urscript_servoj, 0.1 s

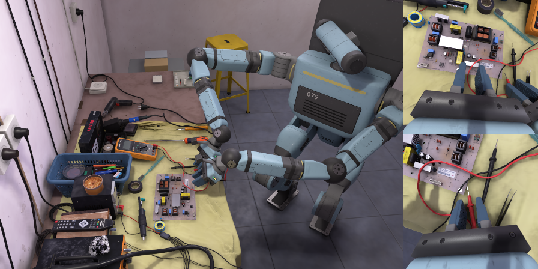R joints 101 46 -124 109 47 -64 -79, 643 -317 26, 58 -23 -79, -37 -93 0, 22. L joints 67 -13 -62 50 -134 51 8, 754 -242 76, 49 -56 -67, -75 -66 0, 22. Torso joints 96. Camera 1472 334 1065, -61 -47 -63, -63 78 2
servoj([1.7708, 0.8105, -2.1608, 1.8979, 0.8169, -1.1253, -1.3737]) # right
rq_move(194) # right
servoj([1.1753, -0.2335, -1.0868, 0.8733, -2.3460, 0.8859, 0.1388]) # left
rq_move(195) # left
set_torso([0.096])

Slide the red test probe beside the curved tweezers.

servoj([1.7712, 0.8114, -2.1606, 1.8988, 0.8170, -1.1252, -1.3740]) # right
rq_move(254) # right
